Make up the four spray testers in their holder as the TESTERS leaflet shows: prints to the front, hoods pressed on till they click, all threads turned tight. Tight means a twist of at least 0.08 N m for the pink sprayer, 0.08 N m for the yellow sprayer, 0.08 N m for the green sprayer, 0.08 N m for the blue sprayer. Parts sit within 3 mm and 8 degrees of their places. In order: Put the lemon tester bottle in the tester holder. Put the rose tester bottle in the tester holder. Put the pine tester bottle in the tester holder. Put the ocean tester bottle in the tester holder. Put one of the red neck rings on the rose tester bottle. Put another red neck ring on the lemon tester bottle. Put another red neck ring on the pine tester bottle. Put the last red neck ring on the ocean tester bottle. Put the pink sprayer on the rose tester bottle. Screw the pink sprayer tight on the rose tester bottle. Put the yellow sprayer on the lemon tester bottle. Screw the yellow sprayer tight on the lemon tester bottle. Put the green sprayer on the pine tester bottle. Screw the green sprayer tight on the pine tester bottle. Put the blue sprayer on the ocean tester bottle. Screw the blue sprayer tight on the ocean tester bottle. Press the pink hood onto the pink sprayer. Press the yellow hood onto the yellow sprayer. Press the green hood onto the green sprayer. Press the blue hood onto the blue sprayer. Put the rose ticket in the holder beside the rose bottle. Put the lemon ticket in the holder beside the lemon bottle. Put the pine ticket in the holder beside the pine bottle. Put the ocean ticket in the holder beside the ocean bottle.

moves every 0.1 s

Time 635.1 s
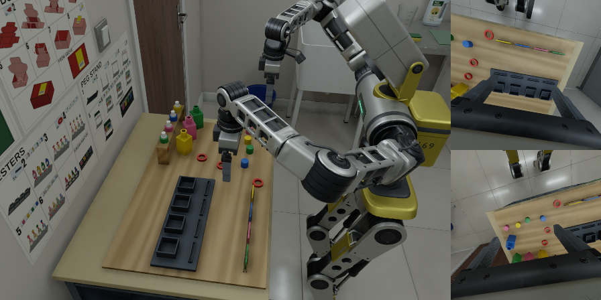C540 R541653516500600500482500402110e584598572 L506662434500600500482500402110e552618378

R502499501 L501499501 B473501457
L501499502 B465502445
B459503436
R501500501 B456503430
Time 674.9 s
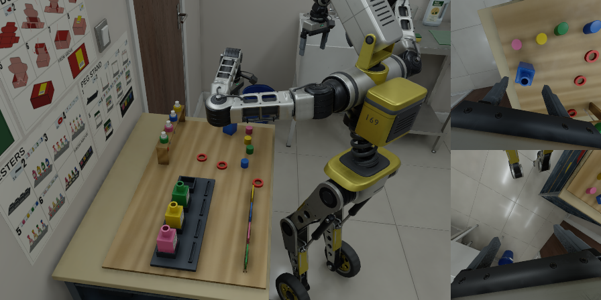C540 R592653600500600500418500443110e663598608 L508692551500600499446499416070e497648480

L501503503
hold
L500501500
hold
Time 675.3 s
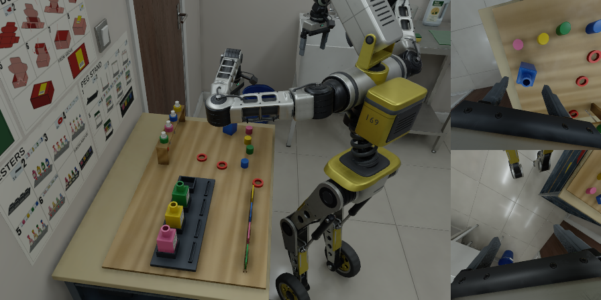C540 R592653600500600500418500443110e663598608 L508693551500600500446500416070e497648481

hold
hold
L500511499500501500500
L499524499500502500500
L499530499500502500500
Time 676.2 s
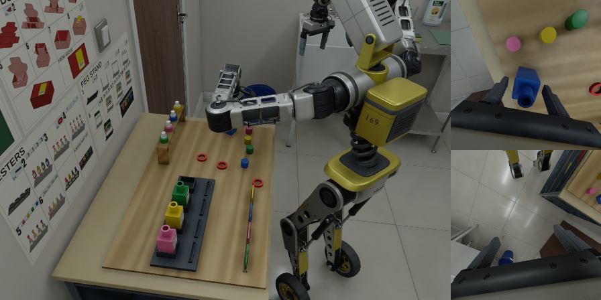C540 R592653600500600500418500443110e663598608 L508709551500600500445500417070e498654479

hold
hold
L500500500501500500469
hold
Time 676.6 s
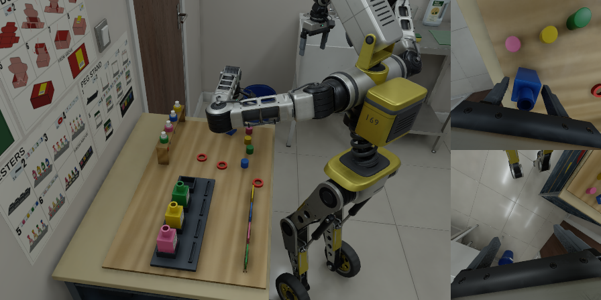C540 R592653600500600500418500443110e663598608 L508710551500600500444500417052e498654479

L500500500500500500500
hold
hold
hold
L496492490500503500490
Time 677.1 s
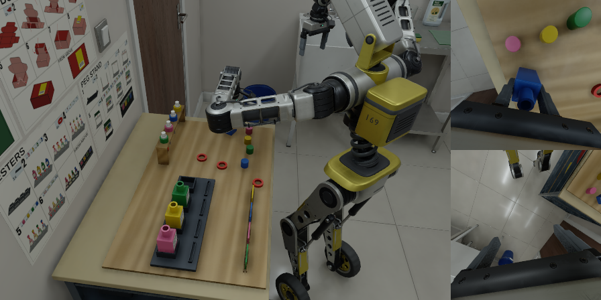C540 R592653600500600500418500443110e663598608 L508710551500600500445500417044e498654479

L491485477500507500500
L484484461500514500500
L479487448500520500500
L477489442500524500500
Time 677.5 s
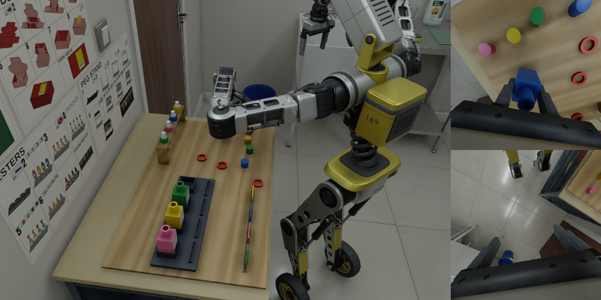C540 R591653600500600500418500443110e663598608 L501704535500600501429500429044e500648463

L477489442499525500500
L477490442499525500500
L476491442500525500500
L476492441500525500500
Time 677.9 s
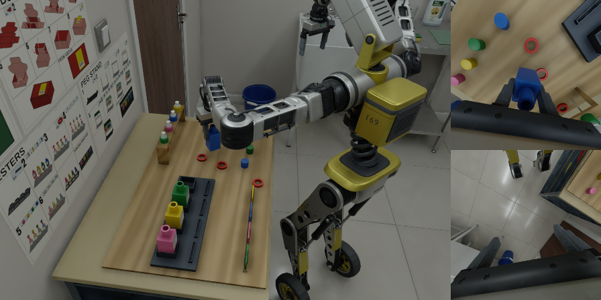C540 R592653600500600500418500443110e663598608 L490700510500600501408500460044e510639441

L476492441499525500500
L476492442499526501500
L477494442500525501500e527488477
L478496443500522500500e523493482
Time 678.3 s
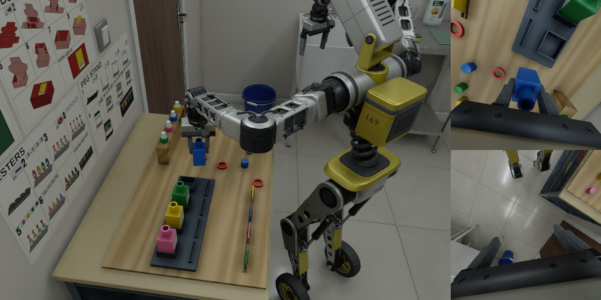C540 R592653600500600500418500443110e663598608 L479697485500600500400500496044e523631428

L479497448500517500500e516497488
L484500460499510500500
L489503473
L495505487
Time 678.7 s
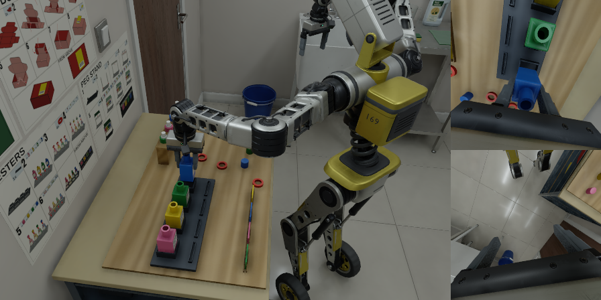C540 R592653600500600500418500443110e663597608 L471697467500600500401500513044e528630424

L498504496
L500503500
hold
hold
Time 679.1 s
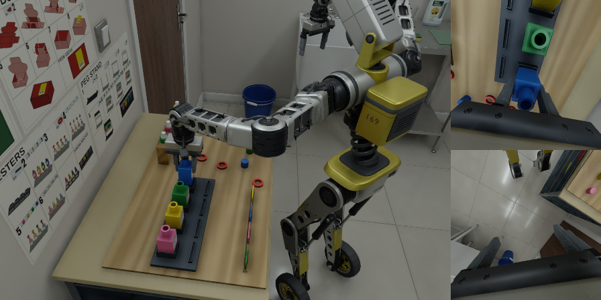C540 R592653600500600500418500443110e663597608 L470698466500600500401500513044e528630424

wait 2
L500500500
L500502499498500500500
L500504499
L500505500
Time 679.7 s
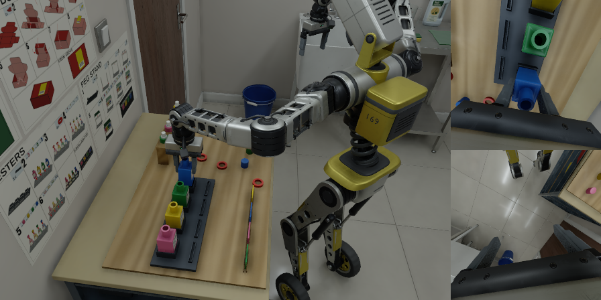C540 R591653600500600500418500443110e663597608 L470700466500600498401500513044e527630424

L500505500
L500505500
L500505500
L500505500
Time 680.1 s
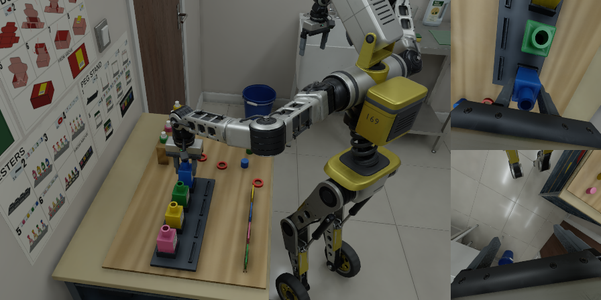C540 R592653600500600500418500443110e663597608 L470702466500600499401500513044e527630425

L500505499
L500505499
L500505499
L500505499
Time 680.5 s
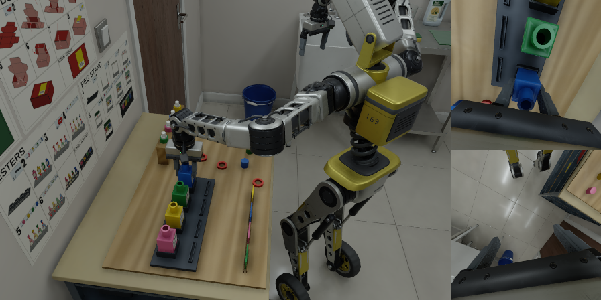C540 R592653600500600500418500443110e663597608 L470704466500600499401500513044e526631425

L500505499
L501505499
L500504499
L500501499
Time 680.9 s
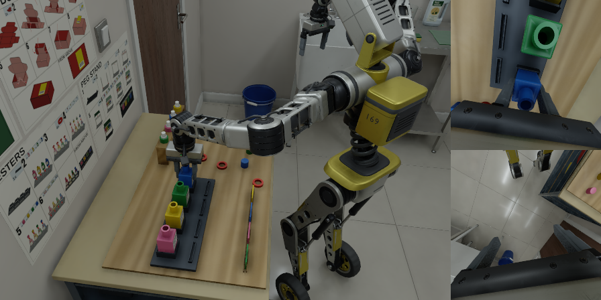C540 R592653600500600500418500443110e663597608 L470706466500600499401500513044e526631425

hold
hold
L500500499499500500520
hold
hold
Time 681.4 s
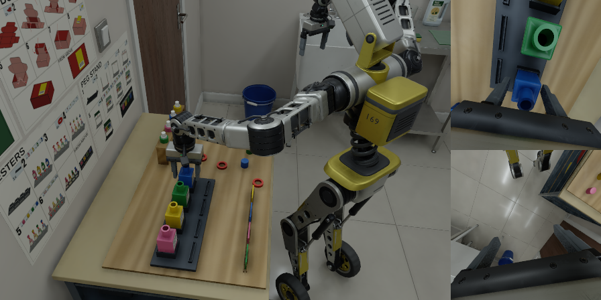C540 R592653600500600500418500443110e663597608 L470706465500600498401500513064e526631425

hold
L500492501
L500479501
L501469505497505501500
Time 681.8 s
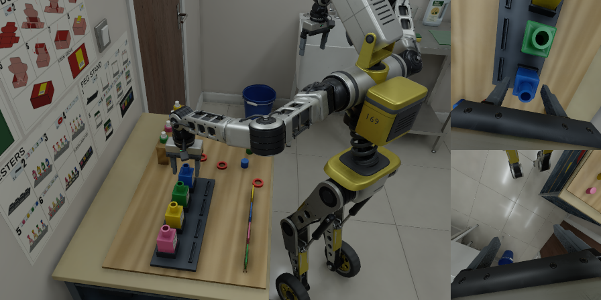C540 R592653600500600500418500443110e663597608 L470700466500600497401500514064e527630425

L504466513491514502500
L505476523485524504490
L503493533481532506500
L499506538480536510479
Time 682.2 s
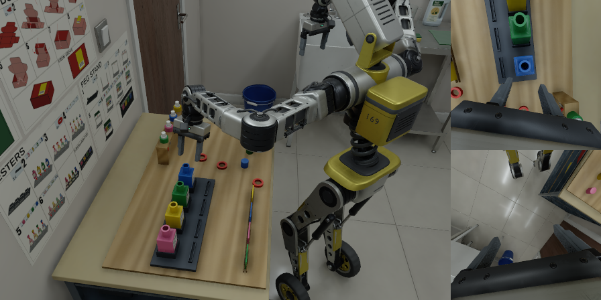C540 R592653600500600500418500443110e663597608 L472693477486596477414500551039e522630429

L494511539480538513500
L490514540482538516479
L487516541485537518500
L483517541488537520488
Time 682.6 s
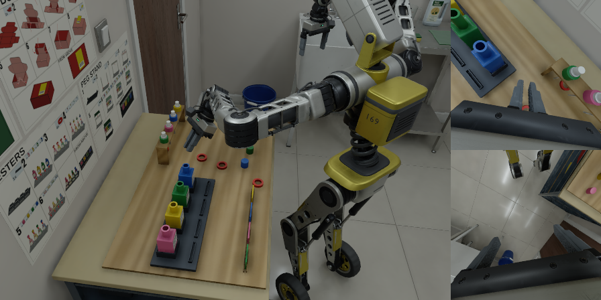C540 R592653600500600500418500443110e663597608 L468699495447581473455500589000e511636440

L480517541491538522500
L480517541495537522500
L480517539498534522500
L482517532499526516500
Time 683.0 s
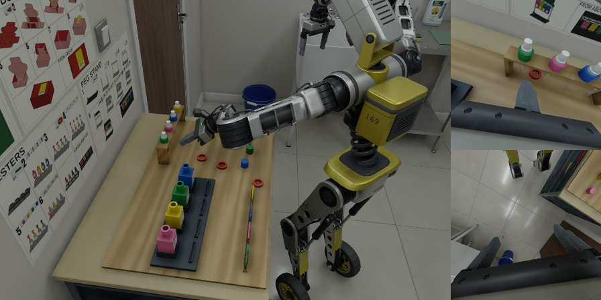C540 R592653600500600500418500443110e663597608 L460707512418557505506500600000e508642445

L487516521500513508500
L491511511
L495507504
L497503501
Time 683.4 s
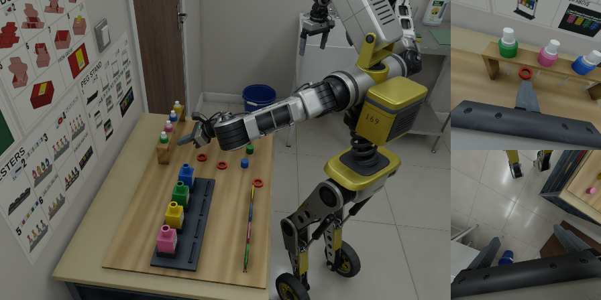C540 R592653600500600500418500443110e663597608 L457711517416554511513500599000e506647448

hold
hold
L500500500
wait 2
L491503500
L481506501
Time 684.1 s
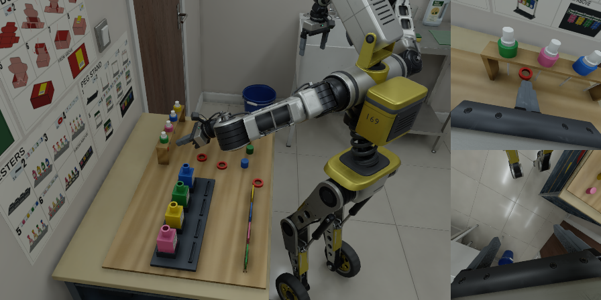C540 R592653600500600500418500443110e663597608 L456712517416554510513500599000e506647449

L477507502
L477507502
L480507501
L485506501
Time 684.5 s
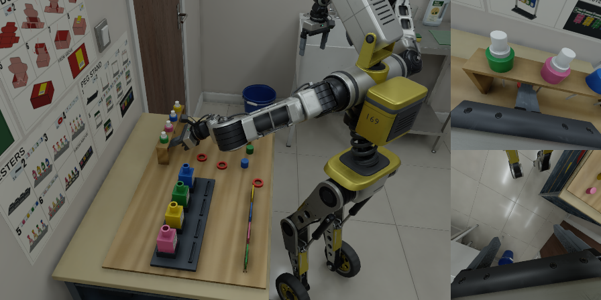C540 R592653600500600500418500443110e663597608 L446715518417554510513500599000e505650451

L489506501
L492506501
L494506501
L495505501
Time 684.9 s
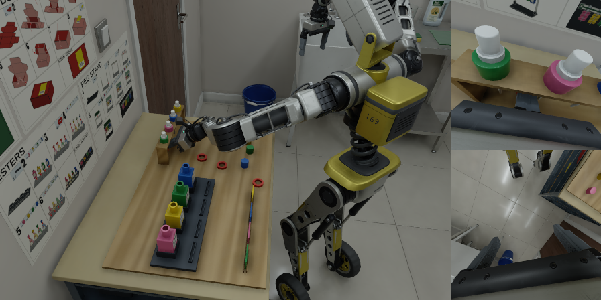C540 R592653600500600500418500443110e663597608 L442718519417554511513500599000e504652453

L497503500
L498502500
hold
hold
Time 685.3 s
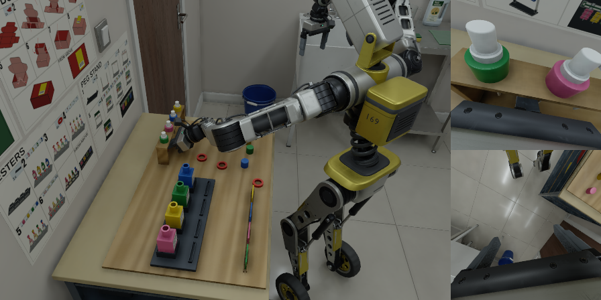C540 R592653600500600500418500443110e663597608 L441719519417554510513500599000e504652454

hold
L508500499
L516500498
L521500497
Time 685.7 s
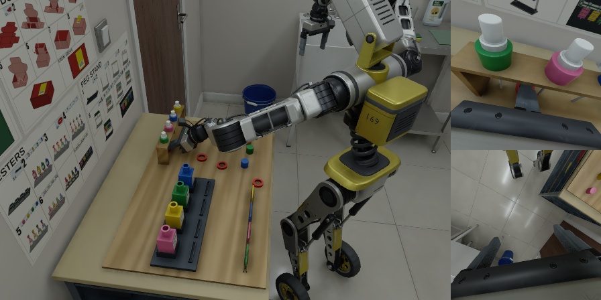C540 R592653600500600500418500443110e663597608 L445718519416554511513500599000e505652453

L525501497500500499500
L527501497
L527501497
L527502497
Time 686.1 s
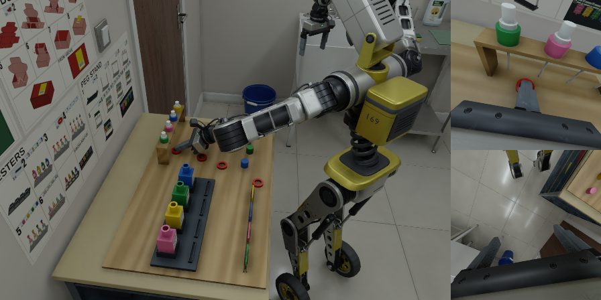C540 R592653600500600500418500443110e663597608 L457718517417554511513500599000e506650450

L526502497
L522503497
L516503498
L509503499
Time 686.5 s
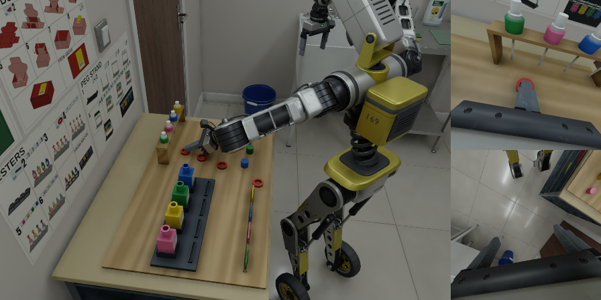C540 R592653600500600500418500443110e663597608 L465718516416554511513500599000e506650449

L506503499
hold
hold
hold
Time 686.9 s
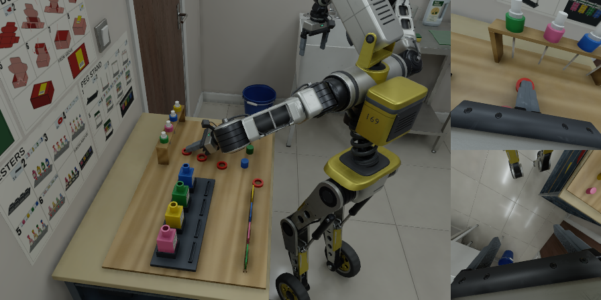C540 R592653600500600500418500443110e663597608 L466718516416554511513500599000e506650449

L500488500
L500475499500497498500
L498475496500481494500
L499487493501464489500e488515525
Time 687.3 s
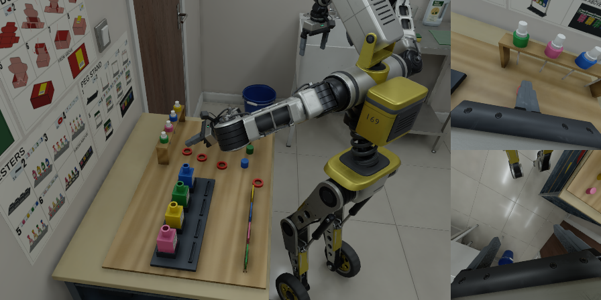C540 R592653600500600500418500443110e663597608 L466710514420559495493499600000e506648449

L501493493503457487500e485516535
L503494494505455487514e487513535
L504494494507455487500e491512531
L505494496509456488514
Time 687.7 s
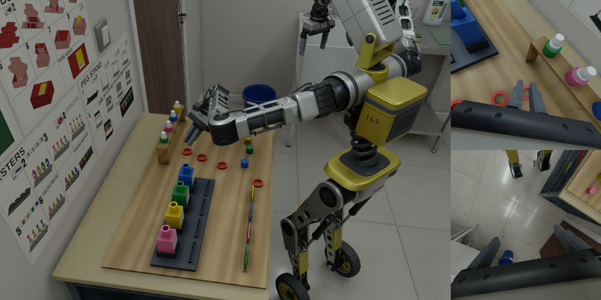C540 R592653600500600500418500443110e663598608 L467707512451575456432499574025e501654464

L505494498511456491500
L504494500512455493511
L503494501513455495500e497497510
L502494502514456497512e497491504
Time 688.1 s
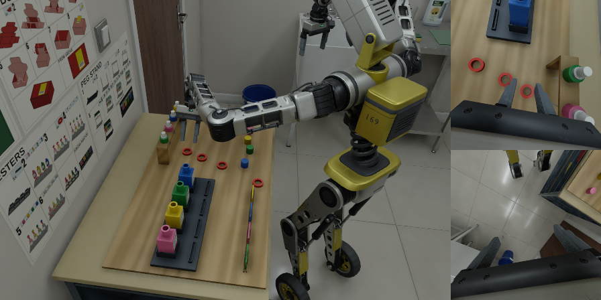C540 R592653600500600500418500443110e663598608 L469704512493588452401500515048e500655471

L499495503514456500500e499492498
L497497505514456503511
L497502505513456505500
L497508505512455507500
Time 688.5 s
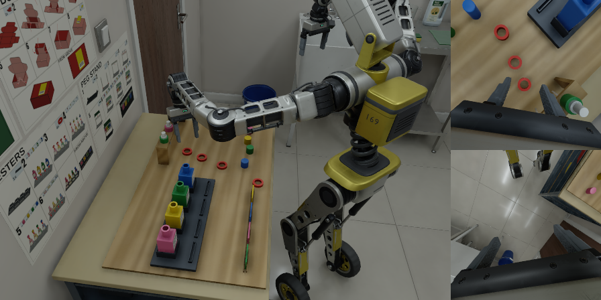C540 R592653600500600500418500443110e663598608 L468704514514596475413500450060e500653468

L497510504511455509500
L497510504509456511500
L497509503507457512500
L497509503506460512503
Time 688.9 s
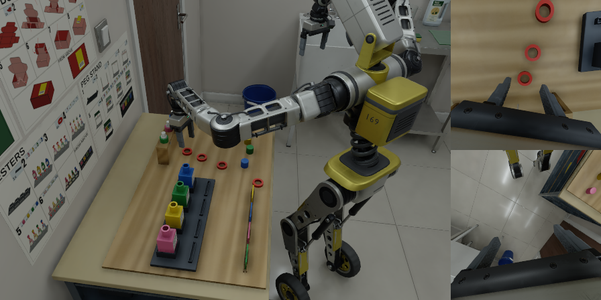C540 R592653600500600500418500443110e663598608 L466708515507600496462499407062e502651459

L498510501504470509500
L499509500502481506500
L499507500500490503500
L499504500
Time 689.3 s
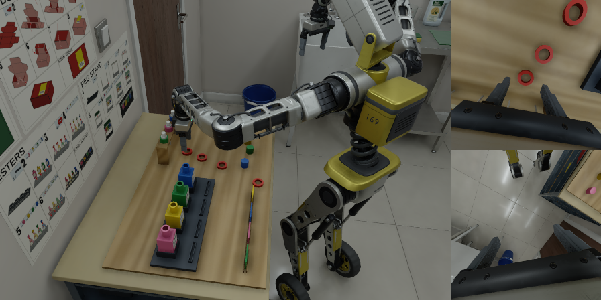C540 R592653600500600500418500443110e663598608 L466712516500600500487500401063e504650455

L500502501
L500501500500500500500
hold
hold
hold
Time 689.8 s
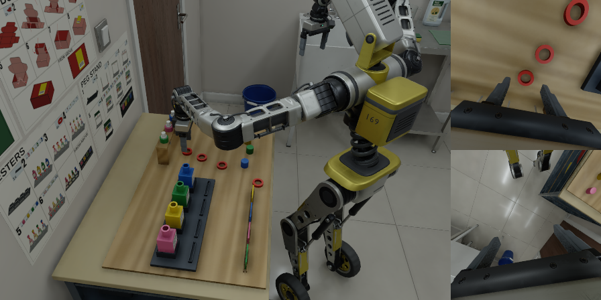C540 R592653600500600500418500443110e663598608 L466712516500600500487500401063e503650455

L501510500
L501521500
L501522500
L500517500
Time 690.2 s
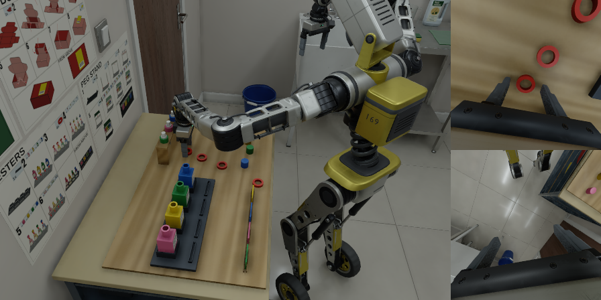C540 R591653600500600500418500443110e663598608 L466720516500600500487500401063e504652455

L500509500
L500503500
hold
L500500500501500500468
hold
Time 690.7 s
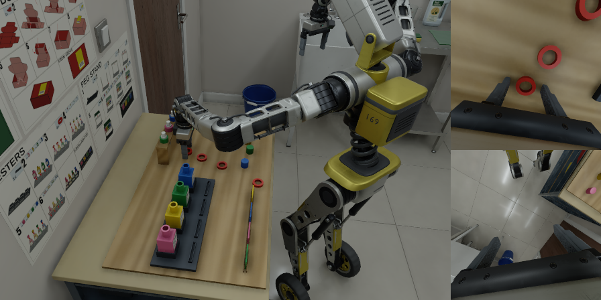C540 R592653600500600500418500443110e663598608 L466721516500600500487500401063e504652455

L500499500500500500500
hold
hold
hold
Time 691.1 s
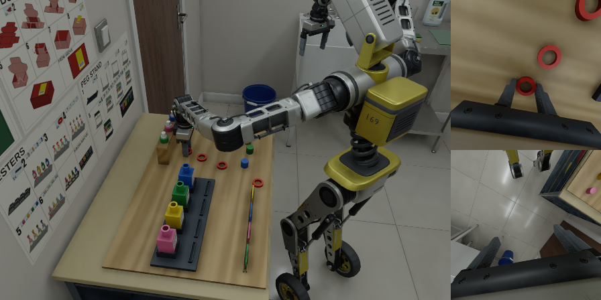C540 R592653600500600500418500443110e663598608 L466721516500600500487500401038e504652455

L498485494500500500490
L497470486
L494464470
L492465456
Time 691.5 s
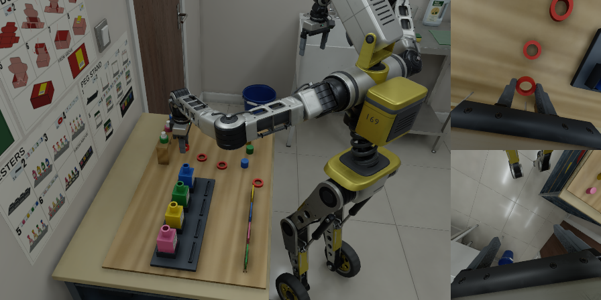C540 R592653600500600500418500443110e663598608 L464709506500600500487500401038e505646450

L491468446
L492473442e520468472
L493477440
L494480439
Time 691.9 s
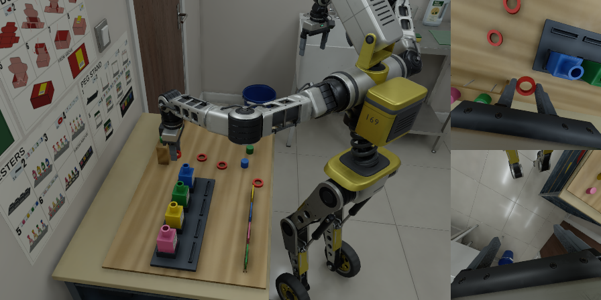C540 R592653600500600500418500443110e663598608 L460697481500600501487501401038e514632437

L496482438
L497484438
L499485437
L501487437
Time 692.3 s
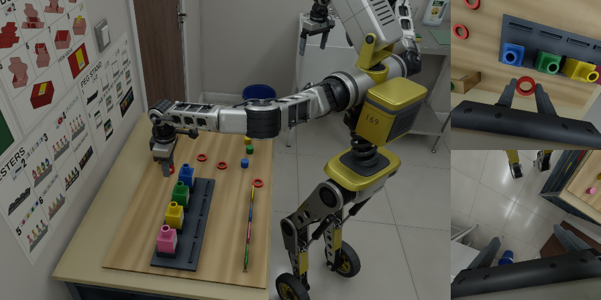C540 R592653600500600500418500443110e663598608 L458690454500600501487501401038e523622430

L502488437
L504490436
L506492436
L507495437
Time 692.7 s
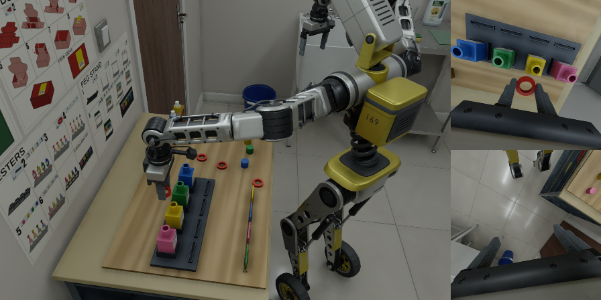C540 R592653600500600500418500443110e663598608 L459686426500600501487501401038e530620425

L509498439
L510502445
L508508459
L505512475
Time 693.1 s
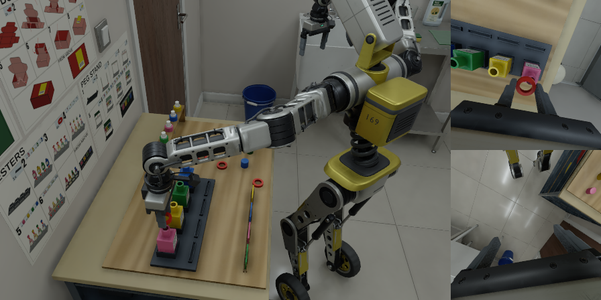C540 R592653600500600500418500443110e663598608 L462688404500600501487501401038e531623423

L502510489
L500507497
hold
hold
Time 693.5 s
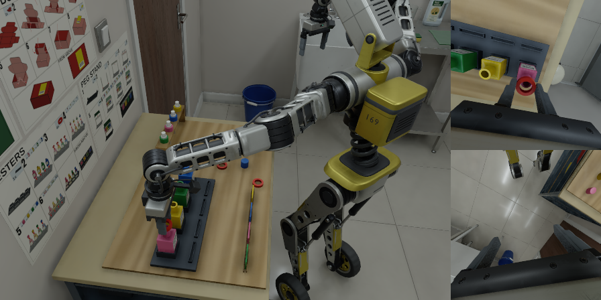C540 R592653600500600500418500443110e663598608 L462691403500600500487500401038e530625423

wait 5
L501501500
L501504499
L500505499
L499506500
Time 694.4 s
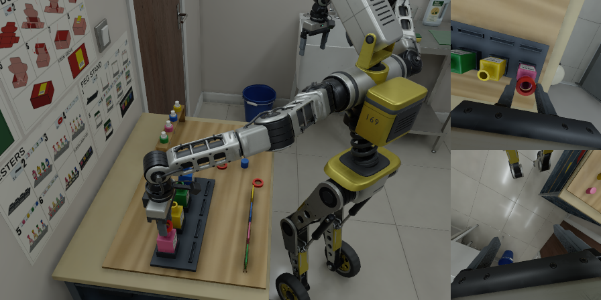C540 R592653600500600500418500443110e663598608 L462692402500600500487500401038e530625423

L499506500
L500505500
L500505500
L500506501
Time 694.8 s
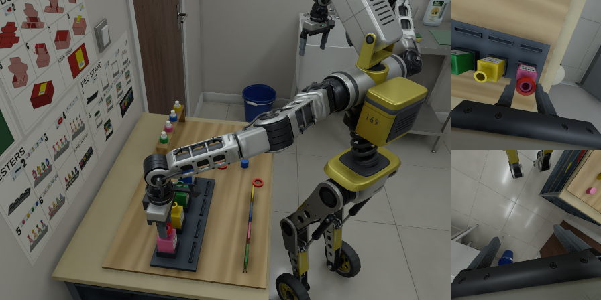C540 R592653600500600500418500443110e663598608 L462694402500600500487500401038e530626423

L500506501
L500505500
L500505500
L500506500
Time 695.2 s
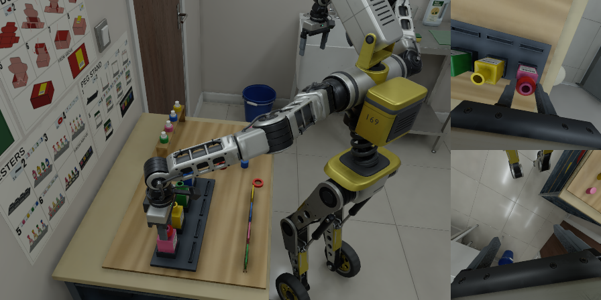C540 R592653600500600500418500443110e663598608 L462697403500600500487500401038e530627423

L500506500
L500505500
L500504500
hold
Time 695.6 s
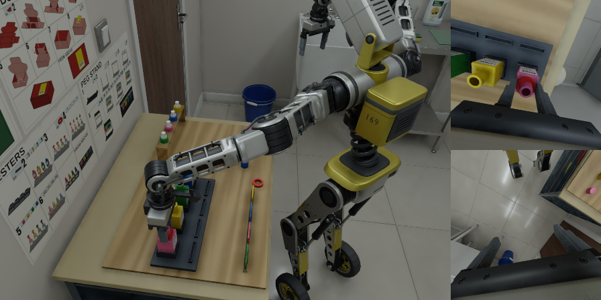C540 R592653600500600500418500443110e663598608 L462699403500600500487500401038e529628423

hold
hold
L500500499500500500518
hold
